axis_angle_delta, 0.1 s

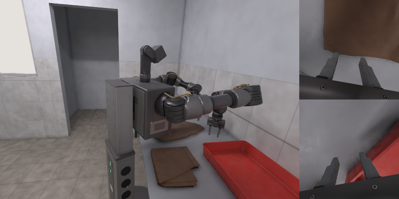R 519 -197 107, 0 0 -100, 50 -86 0, 45. L 643 74 93, 19 2 -98, -17 99 -1, 45. Base. Camera -361 -717 638, 50 81 -30, 85 -52 4

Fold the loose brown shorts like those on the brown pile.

right position: 0.0 0.0 0.0
left position: 3.2 -2.1 -1.7; rotation: 0.24 -0.97 0.00 3.6
base: 0.0 0.0 0.0
